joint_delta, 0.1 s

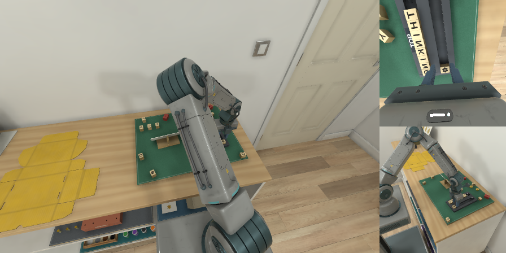R joints -23 46 -54 115 56 46 -66, 507 -142 65, 6 1 -100, 2 -100 -1, 36. Torso joints 507. Base. Camera 2 133 719, 68 -14 -72, -20 -98 0

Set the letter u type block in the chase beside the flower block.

R460543465441517553682500 B500500500
